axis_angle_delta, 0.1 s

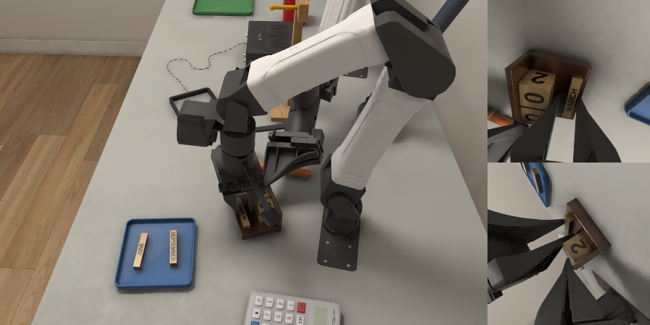R 212 278 56, 3 93 -36, -26 -34 -90, 0. L 243 331 29, 6 -15 -99, 87 49 -3, 26. Camera 126 815 654, 16 -69 -71, -97 -23 0

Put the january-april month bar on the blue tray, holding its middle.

right rotation: 0.16 0.87 -0.47 0.1
left gripper: 2.6
